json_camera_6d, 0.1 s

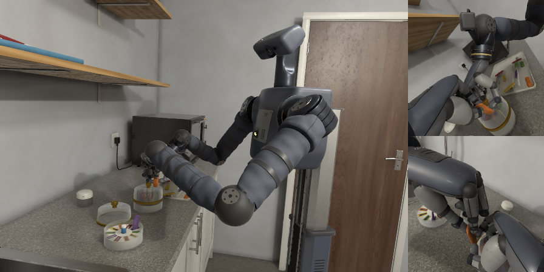R -190 189 1039, 1 97 -26, -98 -3 -17, 6, tips 18 31 106, 18 61 109, 7 44 65, -10 42 58, -22 41 53. L -185 144 1012, -16 80 57, 22 59 -77, 0, tips 15 -37 125, 16 -54 126, 6 -44 74, -10 -40 66, -22 -40 59. Base. Camera 463, 5 -99 -13
{"right": {"position": [-0.190, 0.189, 1.039], "rotation": [0.176, -0.258, -0.950, -0.984, -0.033, -0.174], "gripper": 0.006, "thumb": [0.018, 0.031, 0.106], "index": [0.018, 0.061, 0.109], "middle": [0.007, 0.044, 0.065], "ring": [-0.010, 0.042, 0.058], "little": [-0.022, 0.041, 0.053]}, "left": {"position": [-0.185, 0.144, 1.012], "rotation": [0.962, -0.008, 0.273, 0.224, 0.594, -0.773], "gripper": 0.000, "thumb": [0.015, -0.037, 0.125], "index": [0.016, -0.054, 0.126], "middle": [0.006, -0.044, 0.074], "ring": [-0.010, -0.040, 0.066], "little": [-0.022, -0.040, 0.059]}, "base": [0.000, 0.000, 0.000]}

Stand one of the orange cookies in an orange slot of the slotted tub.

{"right": {"position": [-0.190, 0.189, 1.039], "rotation": [0.176, -0.258, -0.950, -0.984, -0.033, -0.173], "gripper": 0.000, "thumb": [0.018, 0.033, 0.105], "index": [0.019, 0.057, 0.106], "middle": [0.006, 0.044, 0.065], "ring": [-0.010, 0.041, 0.059], "little": [-0.021, 0.041, 0.052]}, "left": {"position": [-0.185, 0.145, 1.013], "rotation": [0.962, -0.008, 0.273, 0.224, 0.594, -0.773], "gripper": 0.000, "thumb": [0.015, -0.040, 0.124], "index": [0.017, -0.049, 0.125], "middle": [0.006, -0.044, 0.074], "ring": [-0.010, -0.040, 0.066], "little": [-0.022, -0.040, 0.059]}, "base": [0.000, 0.000, 0.000]}
